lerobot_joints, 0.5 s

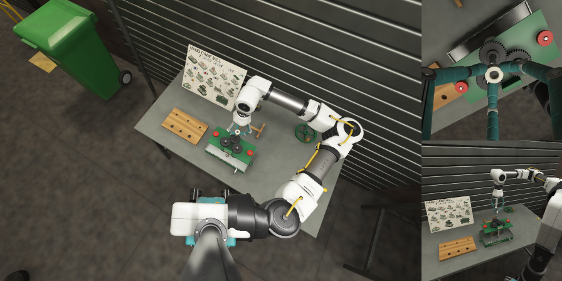R joints 89 47 -85 112 -90 94 67, 429 -129 272, 1 0 -100, -100 4 -1, 19, tips 0 -13 199, 15 9 199, -14 10 199. Torso joints 475. Base. Camera 34 -6 1154, 36 1 -93, 3 -100 0
{"j1.pos": 88.7, "j2.pos": 47.1, "j3.pos": -85.0, "j4.pos": 112.4, "j5.pos": -90.0, "j6.pos": 93.9, "j7.pos": 67.4, "grip.pos": 11, "thumb_x.pos": 0.0, "thumb_y.pos": -12.9, "thumb_z.pos": 198.7, "index_x.pos": 15.4, "index_y.pos": 9.3, "index_z.pos": 199.3, "middle_x.pos": -13.9, "middle_y.pos": 9.6, "middle_z.pos": 198.9, "t1.pos": 474.9, "forward.pos": 0.0, "left.pos": 0.0, "turn_left.pos": 0.0}

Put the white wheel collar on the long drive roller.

{"j1.pos": 87.8, "j2.pos": 45.8, "j3.pos": -85.3, "j4.pos": 113.2, "j5.pos": -90.7, "j6.pos": 93.1, "j7.pos": 69.3, "grip.pos": 2, "thumb_x.pos": 1.0, "thumb_y.pos": -2.9, "thumb_z.pos": 195.7, "index_x.pos": -4.6, "index_y.pos": 0.3, "index_z.pos": 191.3, "middle_x.pos": 2.8, "middle_y.pos": 2.0, "middle_z.pos": 192.9, "t1.pos": 474.7, "forward.pos": -0.1, "left.pos": -0.1, "turn_left.pos": 0.0}
